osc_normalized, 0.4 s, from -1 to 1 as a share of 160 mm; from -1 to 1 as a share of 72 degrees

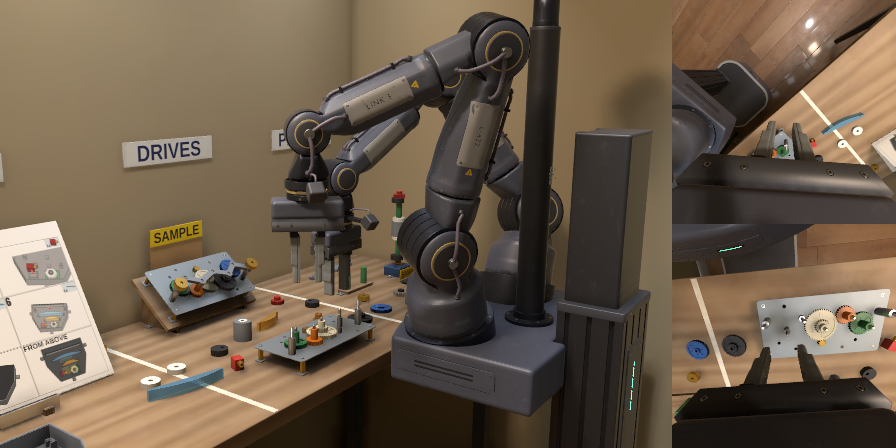R 327 128 111, 0 0 -100, 0 100 0, 38. L 181 401 221, 1 0 -100, 74 68 0, 23. Camera -516 1254 524, 59 -78 -20, -80 -60 0

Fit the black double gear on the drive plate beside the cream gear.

[0.121, -0.518, -0.037, 0.000, 0.000, 0.000, 0.31, 0.000, 0.000, 0.000, 0.000, 0.000, 0.000, 0.58]
